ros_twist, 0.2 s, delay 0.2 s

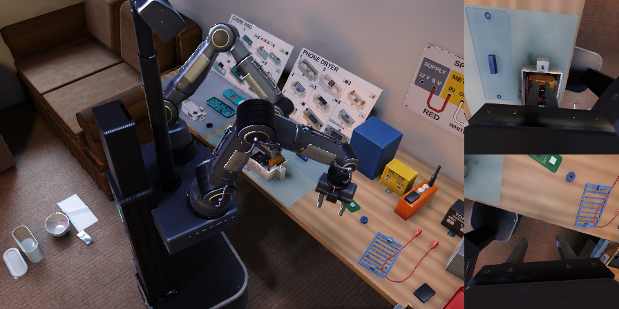R 363 -412 961, 0 0 -100, 55 -84 0, 59. L 386 -72 888, 0 0 -100, -98 -20 0, 11. Base. Camera -296 -962 2010, 34 62 -71, 88 -48 0

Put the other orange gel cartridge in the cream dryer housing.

right_twist: {linear: {x: 0.000, y: 0.002, z: 0.001}, angular: {x: 0.00, y: 0.00, z: 0.00}}
right_gripper: {position: 0.059}
left_twist: {linear: {x: 0.001, y: -0.001, z: -0.006}, angular: {x: 0.00, y: 0.00, z: 0.00}}
left_gripper: {position: 0.000}
cmd_vel: {linear: {x: 0.000, y: 0.000}, angular: {z: 0.00}}
